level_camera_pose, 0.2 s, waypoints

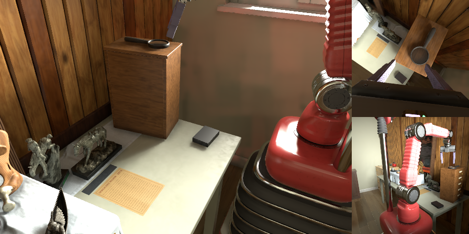R -12 242 979, -33 94 0, 1 0 100, 104. Camera 1416, 1 53 85, 100 -2 0
R497561495467594500501500600104

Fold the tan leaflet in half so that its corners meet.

R504559488467594500500500600122
